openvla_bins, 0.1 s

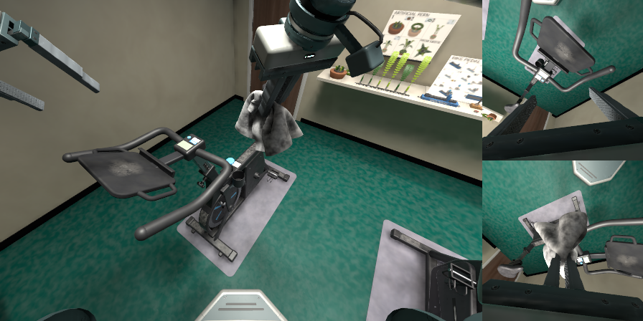R 59 -113 383, -17 33 93, -92 29 -27, 10. L -396 -148 390, 12 27 96, -96 28 4, 128. Base. Head 0 47. Camera 1511, 0 -68 -73

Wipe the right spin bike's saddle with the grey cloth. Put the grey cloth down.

128 128 128 128 128 128 11 128 128 128 128 128 128 255 131 112 132 128 128
